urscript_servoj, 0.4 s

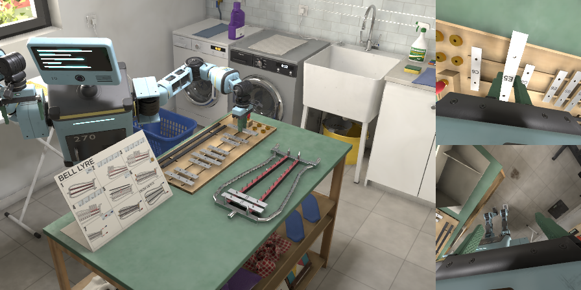R joints 14 140 55 101 -36 102 -131, 361 -238 385, 0 0 -100, 0 -100 0, 110. L joints 102 131 -79 104 -80 85 10, 142 688 87, 0 1 -100, 60 -80 -1, 24. Torso joints 378. Base. Camera 1956 20 1145, -82 25 -51, 29 96 0
servoj([0.2519, 2.4375, 0.9537, 1.7705, -0.6215, 1.7846, -2.2865]) # right
rq_move(0) # right
servoj([1.7720, 2.2930, -1.3720, 1.8109, -1.3914, 1.4876, 0.1783]) # left
rq_move(199) # left
set_torso([0.378])
set_base([0.000, 0.000, 0.0000])

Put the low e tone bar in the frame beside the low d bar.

servoj([0.2523, 2.4382, 0.9541, 1.7683, -0.6211, 1.7857, -2.2872]) # right
servoj([1.7195, 2.0674, -1.2554, 1.7977, -1.4154, 1.5273, 0.4009]) # left
rq_move(254) # left
set_base([0.000, 0.000, 0.0001])
